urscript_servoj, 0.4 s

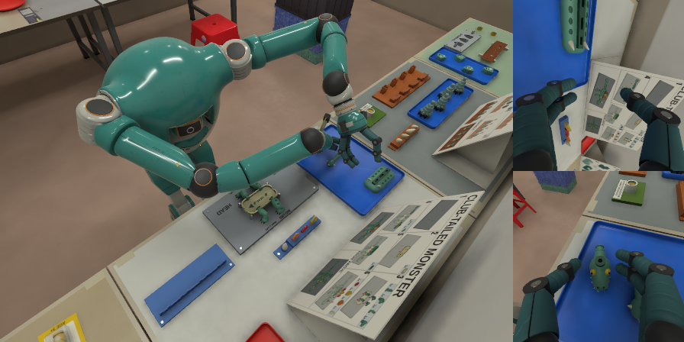R joints 110 6 -57 61 98 -60 48, 439 332 54, -25 73 -64, 94 34 2, 50, tips 0 -34 146, 12 33 147, -12 33 147. L joints 100 97 -62 122 -118 53 67, 614 289 131, 76 -12 -64, 65 10 75, 64, tips 0 41 145, 12 -40 146, -12 -40 146. Torso joints 331. Base. Camera 795 -324 777, -44 42 -79, 67 74 3
servoj([1.9250, 0.0993, -0.9927, 1.0689, 1.7094, -1.0458, 0.8346]) # right
rq_move(154) # right
set_thumb([0.000, -0.034, 0.146]) # right
set_index([0.012, 0.033, 0.147]) # right
set_middle([-0.012, 0.033, 0.147]) # right
servoj([1.7471, 1.6993, -1.0812, 2.1240, -2.0543, 0.9264, 1.1737]) # left
rq_move(126) # left
set_thumb([0.000, 0.041, 0.145]) # left
set_index([0.012, -0.040, 0.146]) # left
set_middle([-0.012, -0.040, 0.146]) # left
set_torso([0.331])
set_base([0.000, 0.000, 0.0000])

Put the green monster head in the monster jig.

servoj([1.9033, 0.0879, -0.9996, 1.0475, 1.7019, -1.0429, 0.8110]) # right
rq_move(155) # right
set_middle([-0.012, 0.032, 0.147]) # right
